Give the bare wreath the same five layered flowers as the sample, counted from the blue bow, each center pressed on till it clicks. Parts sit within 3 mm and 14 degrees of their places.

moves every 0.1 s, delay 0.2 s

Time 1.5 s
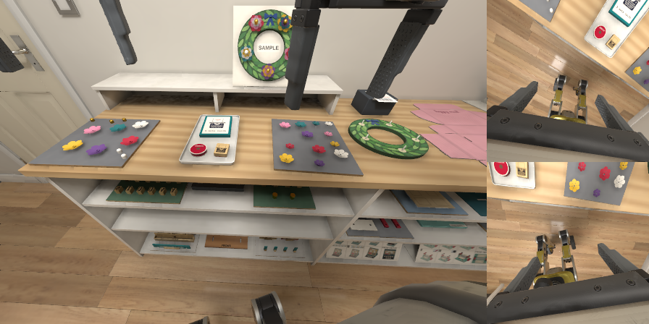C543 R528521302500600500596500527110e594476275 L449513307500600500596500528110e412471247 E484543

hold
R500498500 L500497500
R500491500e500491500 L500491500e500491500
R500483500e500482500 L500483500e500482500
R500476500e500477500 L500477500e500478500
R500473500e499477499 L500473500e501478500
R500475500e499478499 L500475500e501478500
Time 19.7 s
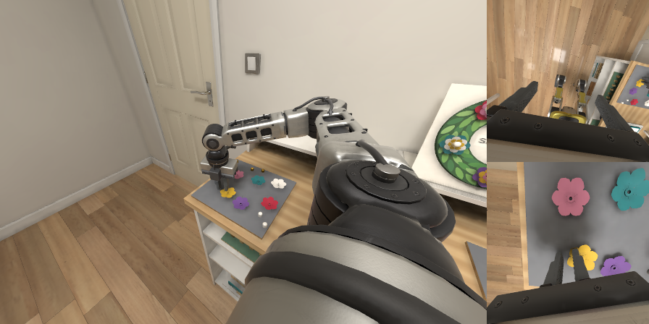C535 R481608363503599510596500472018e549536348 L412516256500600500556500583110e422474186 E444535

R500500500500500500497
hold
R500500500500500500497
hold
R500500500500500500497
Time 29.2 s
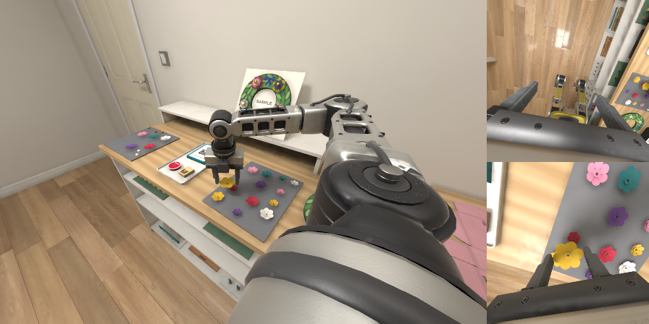C535 R486596358500599511600500495057e557535346 L412516256500600500556500583110e422474186 E444535

B456500500
B461500500
B466500500
B471500500
B477500500
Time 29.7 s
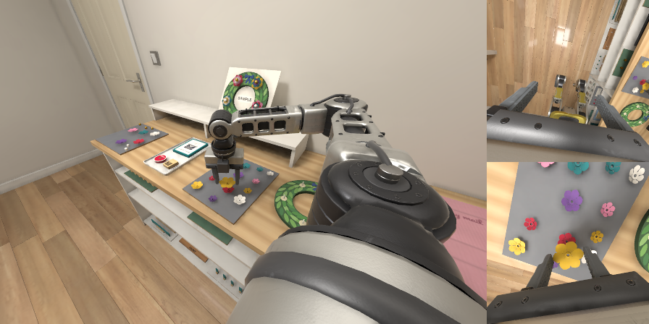C535 R486596358500599511600500495057e557535346 L412515256500600500556500583110e422474186 E444535

B482500500
B488500500
B494500499
hold
hold
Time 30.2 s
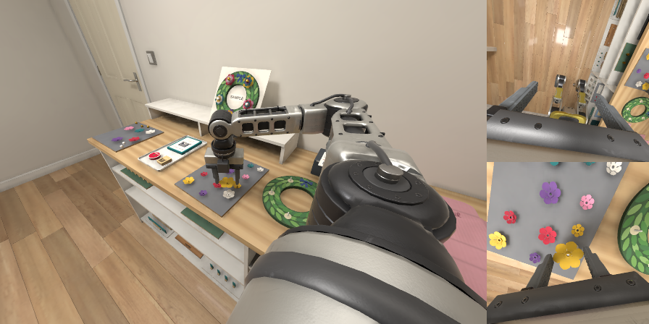C535 R486596358500599511600500495057e557535346 L412515256500600500556500583110e422474186 E444535

hold
hold
R511499500500502500500
R523499501500505500500
R535498502500507500500
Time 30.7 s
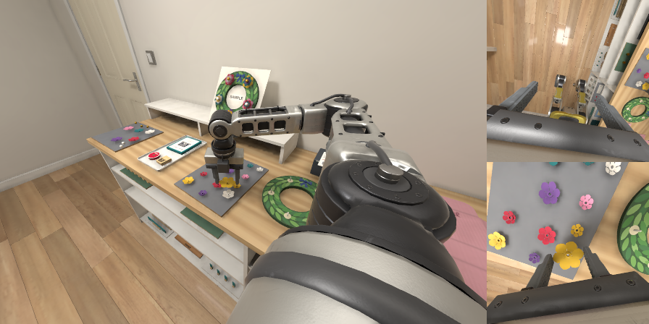C535 R487596358501599511600500494057e559535345 L412516256500600500556500583110e422474186 E444535

R544497503500508500500
R549497502500509500500
R550497502500510500500
R550497503500511500500
R551497503500511499500e534501466
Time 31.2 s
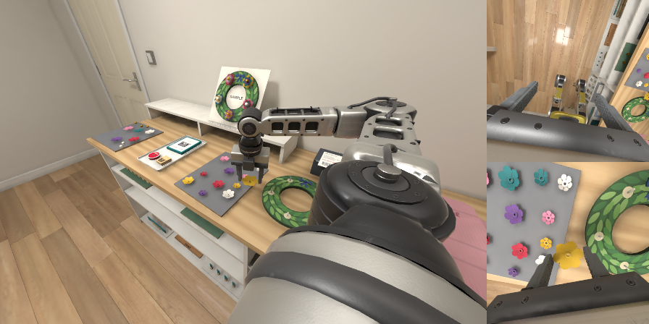C535 R510595360502599511598501478057e578534332 L412516256500600500556500583110e422474186 E444535

R551497503499510499500
R550497503499510500500
R551496503500510500500
R551497502500510499500e520500465
R550498503500509499500e516502467
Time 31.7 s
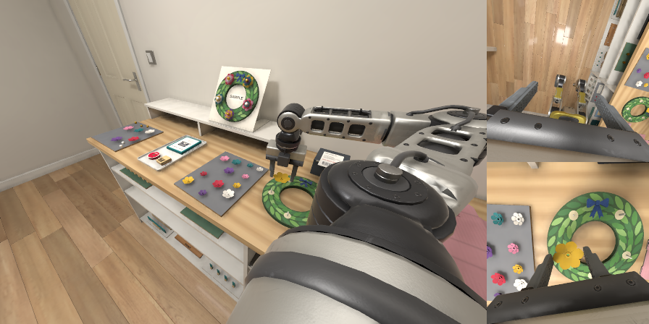C535 R538593361504599510592501460057e594533313 L412515256500600500556500583110e422474186 E444535

R550499503500508500500e513501468
R548502503500507500500e510501473
R544506502500506499500
R531511502
R518513501
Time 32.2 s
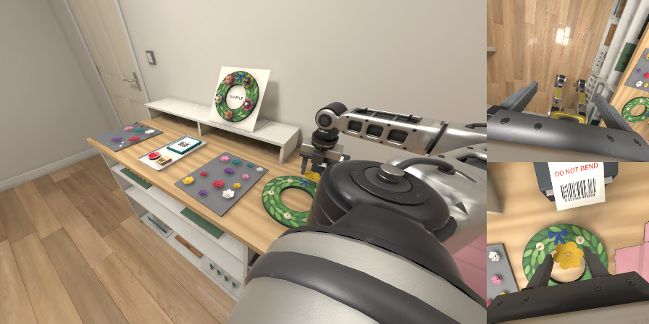C535 R564593362505599509585500447057e600534297 L412516256500600500556500583110e422474186 E444535

R507509501500501500500
R502503500
hold
hold
hold
hold
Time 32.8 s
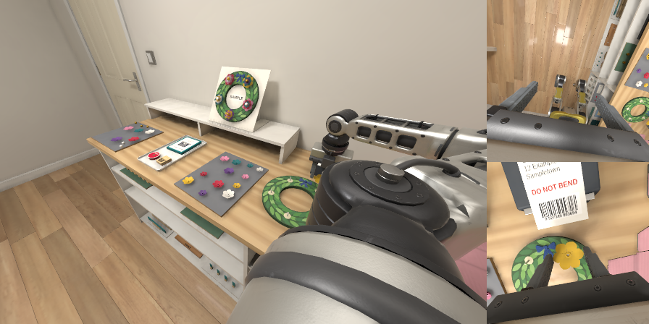C535 R569597363506599509584500446057e601534295 L412516256500600500556500583110e422474186 E444535

hold
R498506496
R496512492
R497512493
R498510496
R499510499
R500510500
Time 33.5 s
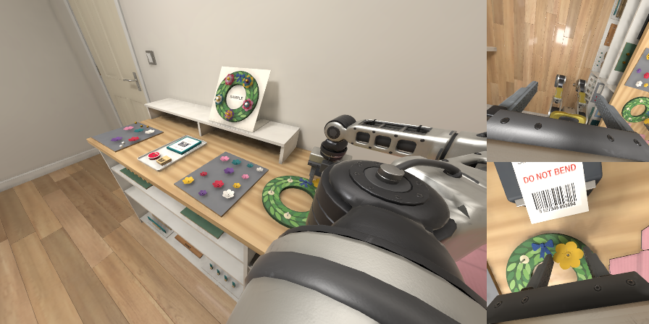C535 R568601360506599509584500446057e601534294 L412516256500600500556500583110e422474186 E444535

R500510500
R500509500
hold
R500502500
R500500500
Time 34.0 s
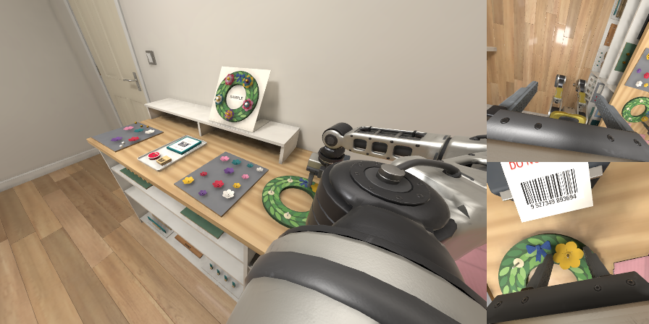C535 R567606360506599509584500446057e601535295 L412516256500600500556500583110e422474186 E444535

hold
hold
hold
R500500500500500500507
hold
hold
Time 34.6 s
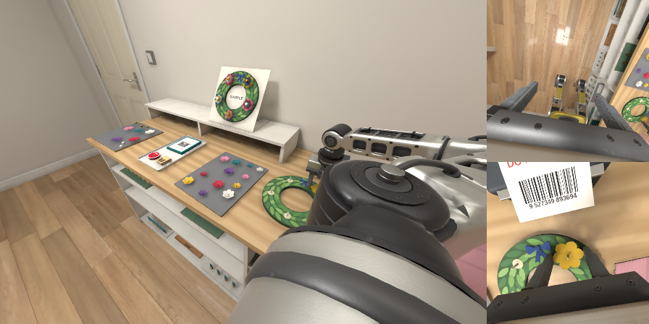C535 R567606360506599509584500446062e601535295 L412516256500600500556500583110e422474186 E444535

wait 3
R500489500e501501497
R497478501500499500497e501498498
R486472508500497500500e499496509
R474472516500495500500e494498523
R464477522500491500500
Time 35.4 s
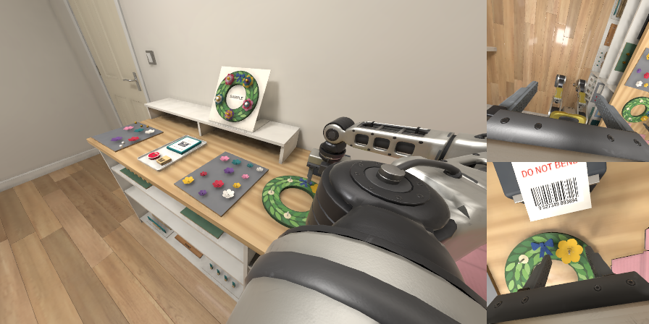C535 R565599362505599509585500447064e600534296 L412515256500600500556500583110e422474186 E444535

R459483525500488500500
R456487525500486500497
R455489526500486500500
R456489526500485500497e474502541
R456489526500485500500e472504538
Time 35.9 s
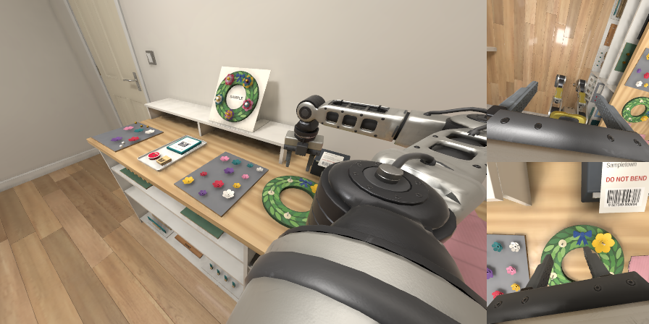C535 R543589374504599510594500467058e591533317 L412516256500600500556500583110e422474186 E444535

R456489526501485500497
R456489526501484500500
R456489526500484500500
R456490526500485500500
R456490526501487500500
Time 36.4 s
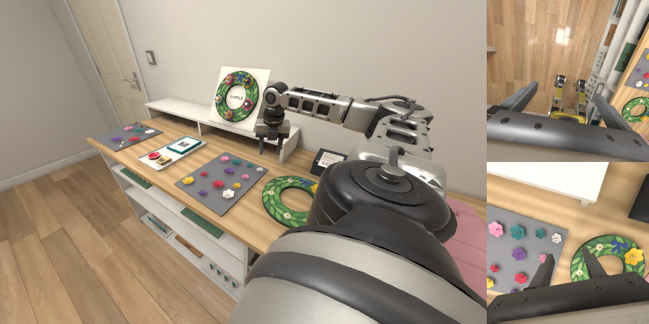C535 R522584387501599510600500493052e578534333 L412515256500600500556500583110e422474186 E444535

R456491526501488500500
R457494526501488501500
R461499524501490501500
R472505517501494500500
R483510510
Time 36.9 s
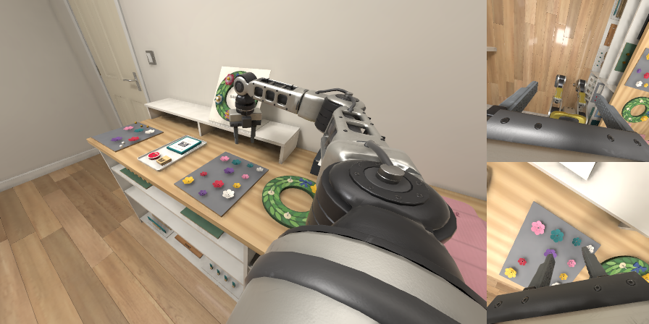C535 R498579401498599510599500517052e555534346 L412516256500600500556500583110e422474186 E444535

R493509505e492498502 Le500500499
hold
hold
hold
hold
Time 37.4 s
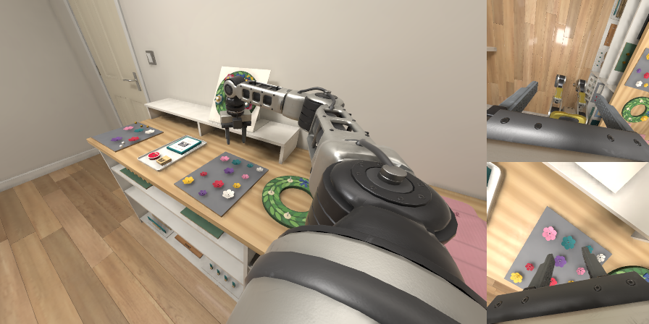C535 R492583405498599511598500520052e545533350 L412516256500600500556500583110e422474186 E444535

R500509500
R500520500
R500531501499500500500
R500535501
R499530500500499500500
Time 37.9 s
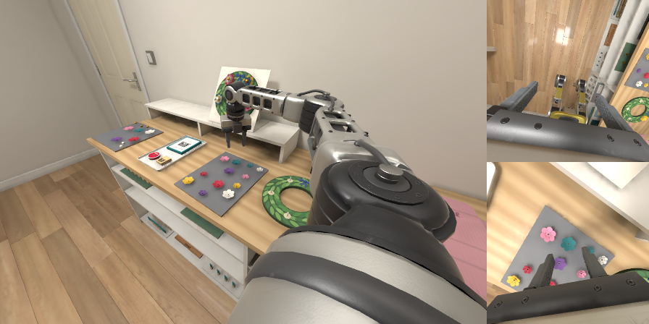C535 R492590405498599510598500520052e545535349 L412516256500600500556500583110e422474186 E444535

R499521500
R500511500
hold
R500500500
hold
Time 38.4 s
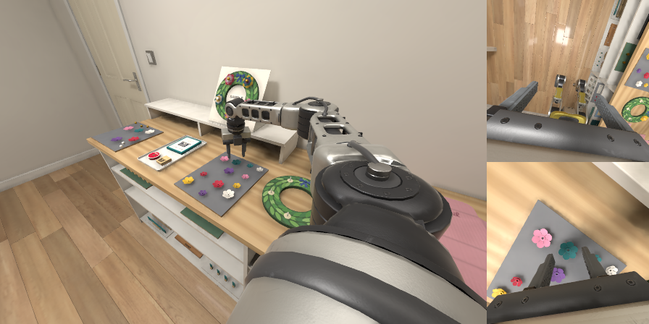C535 R492600405498599510598500521052e544538350 L412516256500600500556500583110e422474186 E444535

hold
R499508499500500501500
R499516499
R500518499
R500515500
R500509500
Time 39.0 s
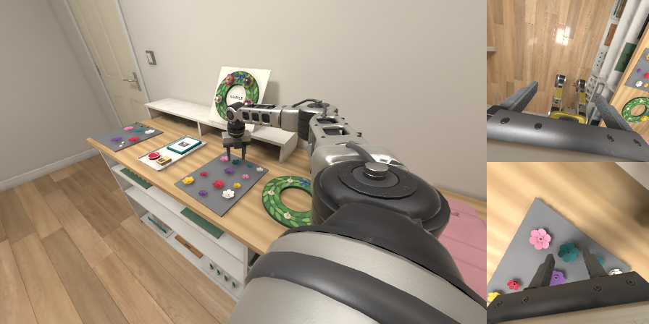C535 R491605405497599510598501521052e544539349 L412516256500600500556500583110e422474186 E444535

hold
hold
R500500500500500500497
hold
R500500500500500500497
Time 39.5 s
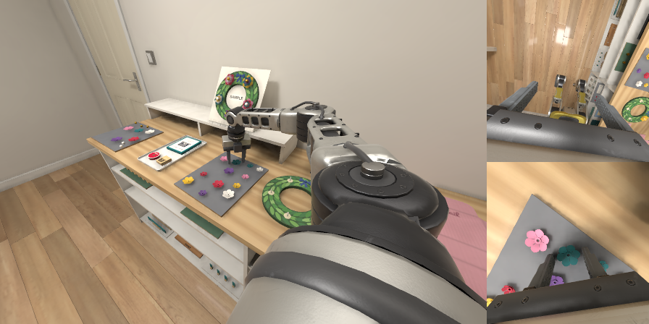C535 R491608405497599510598501521049e544540350 L412516256500600500556500583110e422474186 E444535

hold
R500500500500500500497
hold
R500500500500500500497
hold
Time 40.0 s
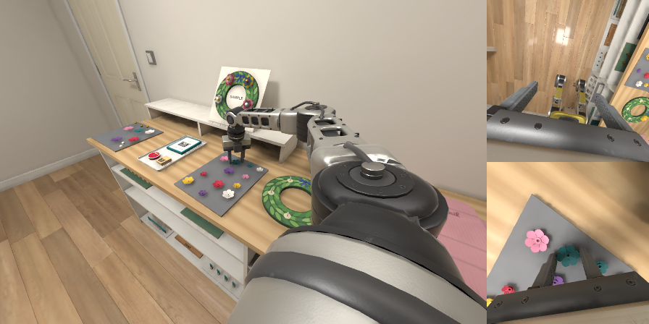C535 R491608405497599510598501521043e544540350 L412516256500600500556500583110e422474186 E444535

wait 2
R501489500
R503478498
R515475491500503500500
R529478483499506500500
R539485478499510500500
R543491475500512500500
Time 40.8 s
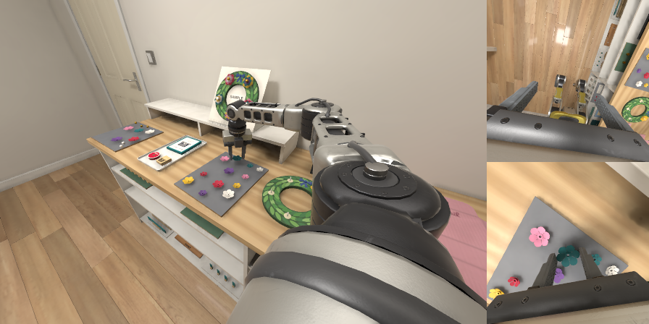C535 R496599402497599510598501518043e553537347 L412516256500600500556500583110e422474186 E444535

R545496474500514499500
R545497474499516499500
R545497474499516500500e539494473
R545497474499516500500e537496470
R545498473499516500500e534497468
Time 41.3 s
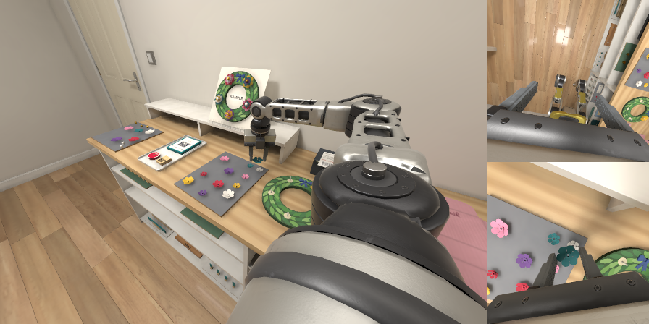C535 R519595389500599511600500493043e575533335 L412516256500600500556500583110e422474186 E444535

R544498474499516500500
R544497474500516500500
R545497474500515499500
R545497474499514499500
R544499474499513500500e520495459
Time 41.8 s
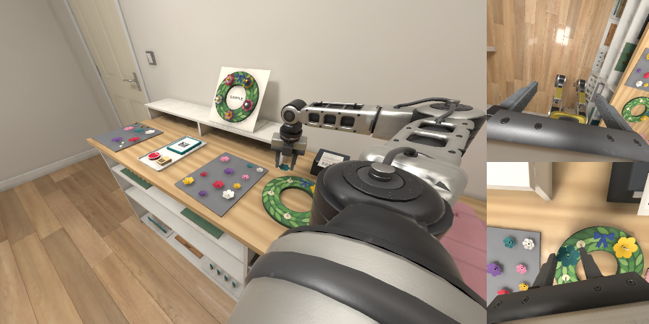C535 R543594375503599510593501464043e592530315 L412516256500600500556500583110e422474186 E444535

R542503475499511500500e517499460
R538507478499510500500
R527511485500506500500
R516513491
R507509496
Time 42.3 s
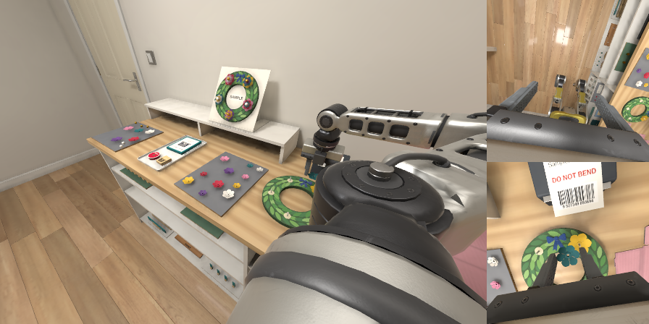C535 R563595363505600508584500446043e599529298 L412516256500600500556500583110e422474186 E444535

hold
hold
hold
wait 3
R500505500
R499511500
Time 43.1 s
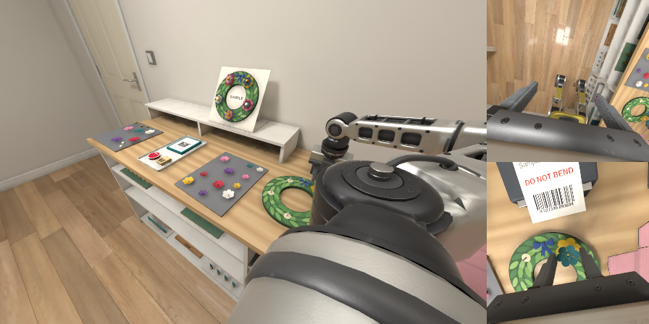C535 R568598360505599508583500445043e600528295 L412516256500600500556500583110e422474186 E444535

R499512500
R500511500
R500510500
R500509500
R500505500
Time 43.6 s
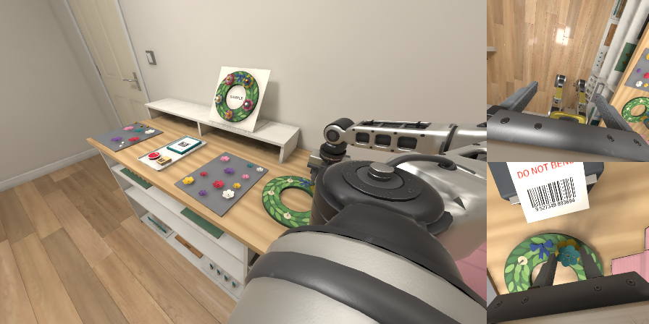C535 R568603360505599508583500445043e600529296 L412516256500600500556500583110e422474186 E444535

hold
hold
R500500500
hold
hold
R500500500500500500507
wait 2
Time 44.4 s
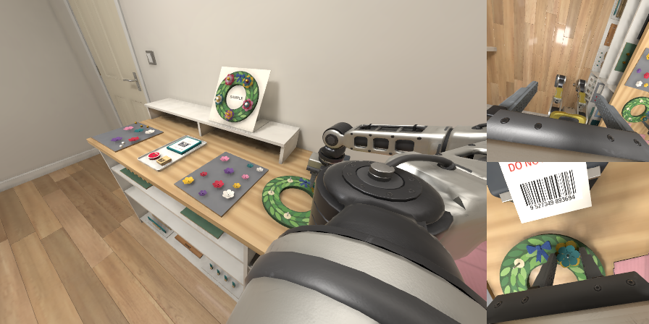C535 R568605360505599508583500445043e600529296 L412516256500600500556500583110e422474186 E444535

hold
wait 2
R499489500e501501497
R496477500500500500497e501498496
R481473499500498500500e498497505
R464476499499496500497
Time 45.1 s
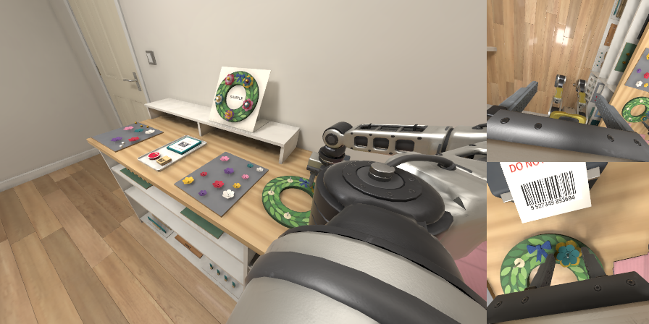C535 R567602360505599509583500445049e600530295 L412516256500600500556500583110e422474186 E444535

R452482499498494500500
R449487498498493500497
R447490498498492500500
R446491498498492501497e481506538
R446491499498492501500e478508539
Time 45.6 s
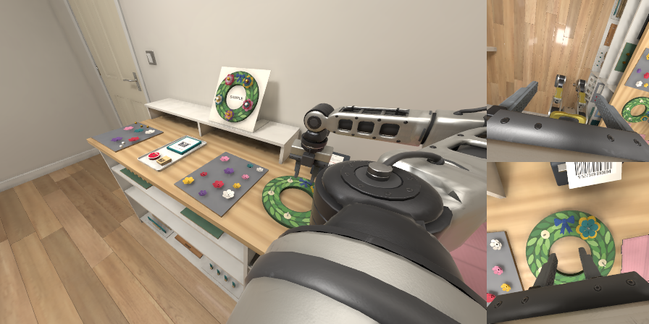C535 R546592359505600507588499453041e595528310 L412516256500600500556500583110e422474186 E444535

R447491499499491501500e475508538
R447491499499491501500
R447491498498491501500
R447491498498491501500
R447491499498491501500
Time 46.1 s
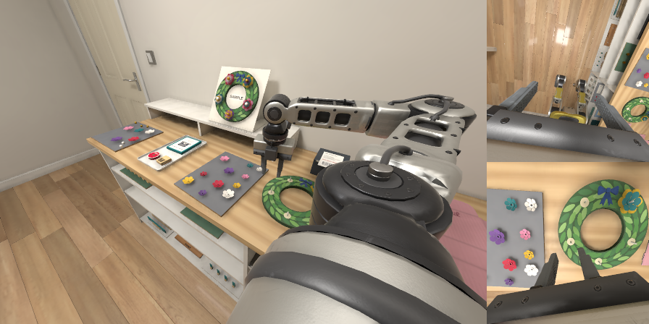C535 R517586359503600505595499468038e580532331 L412515256500600500556500583110e422474186 E444535

R447491499498492501500
R447491498499492501500
R447491498499492501500
R447492499499492501500e450501520
R448496499499493500500e449499515
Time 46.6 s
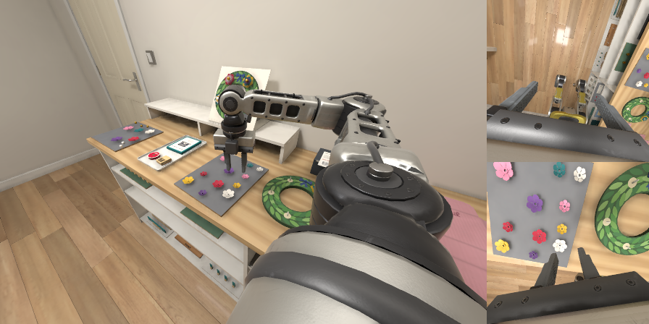C535 R491582358501600502598499482038e561534344 L412515256500600500556500583110e422474186 E444535

R452500499499494500500
R465508499
R480512499500499501500
R492509500
hold
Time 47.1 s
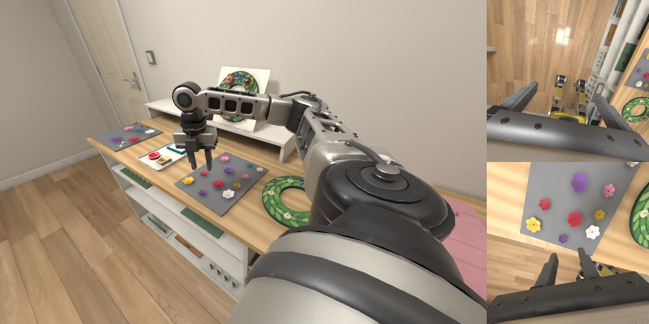C535 R464582357501600499600499493038e535536351 L412516256500600500556500583110e422474186 E444535

R500501500
hold
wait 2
R500509500500498500500
R500520500500496500500
R500530500500494500500
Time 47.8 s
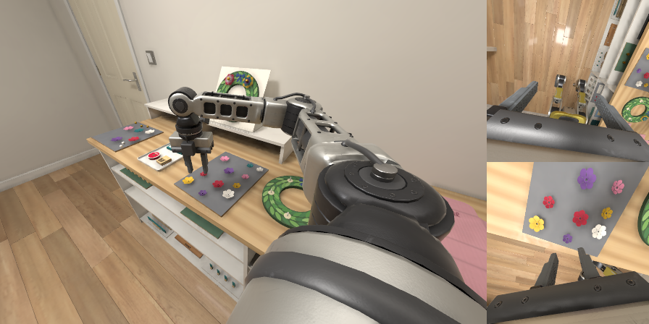C535 R463584357500600500600500493038e534537351 L412516256500600500556500583110e422474186 E444535

R500533500500493501500
R500529500500494501500
R500521500500496500500
R500511500501498500500
hold
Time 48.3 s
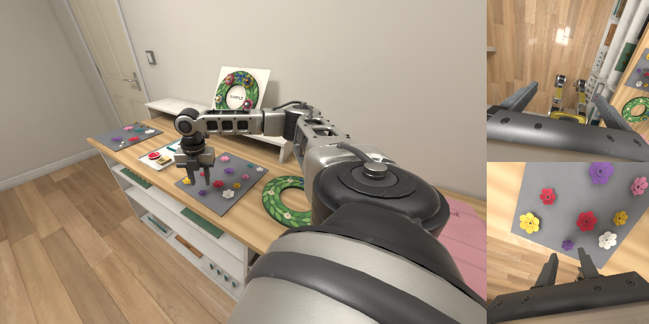C535 R463599357500600500600500504038e535541351 L412516256500600500556500583110e422474186 E444535

hold
hold
hold
hold
R499507501499500500500
R499515501
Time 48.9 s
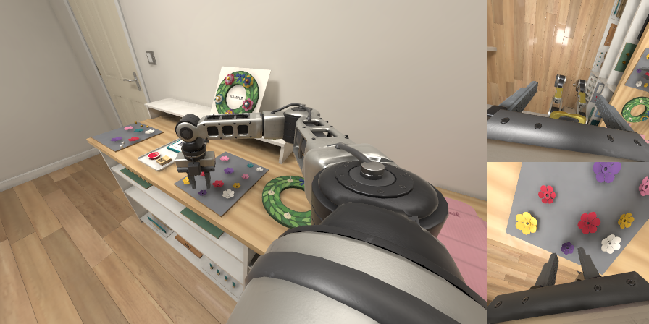C535 R463600357500600501600500505038e535542351 L412516256500600500556500583110e422474186 E444535

R500518500
R500516500
R500509500
hold
hold
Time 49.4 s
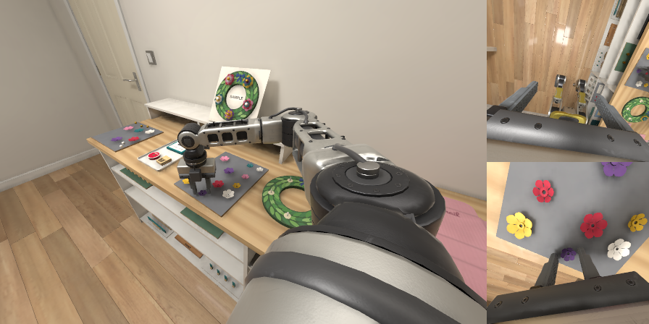C535 R463608357500600500600500505038e534544351 L412516256500600500556500583110e422474186 E444535

R500500500500500500497
hold
R500500500500500500497
hold
R500500500500500500497
hold
